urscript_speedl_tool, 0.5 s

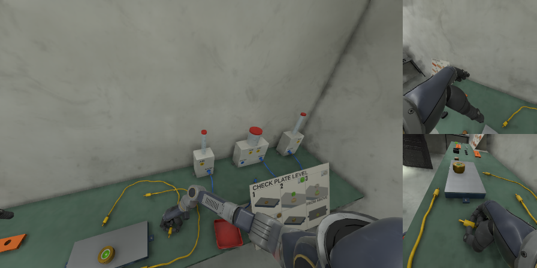R -144 778 257, -5 89 -46, -99 0 12, 1, tips 18 34 105, 19 57 107, 6 44 67, -10 40 60, -21 40 54. L -522 352 177, -2 87 49, 90 23 -37, 96, tips 15 12 123, 21 -106 124, 4 -106 125, -13 -107 122, -28 -104 102. Base. Camera 774, 0 61 80, 100 0 0

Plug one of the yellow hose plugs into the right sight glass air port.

speedl(in_tool([0.061, 0.036, -0.144, -0.11, 0.08, 0.18]), a=5) # right
rq_move(255) # right
set_thumb([-0.003, -0.024, 0.017]) # right
set_index([-0.005, 0.019, 0.017]) # right
set_middle([0.000, 0.000, -0.006]) # right
set_ring([0.000, 0.002, -0.005]) # right
set_little([-0.001, 0.001, -0.004]) # right
speedl(in_tool([0.000, 0.000, 0.000, 0.00, 0.00, 0.00]), a=5) # left
rq_move(0) # left
set_thumb([0.000, 0.000, 0.000]) # left
set_index([0.000, 0.000, 0.000]) # left
set_middle([0.000, 0.000, 0.000]) # left
set_ring([0.000, 0.000, 0.000]) # left
set_little([0.000, 0.000, 0.000]) # left
set_base([0.000, 0.000, 0.000])
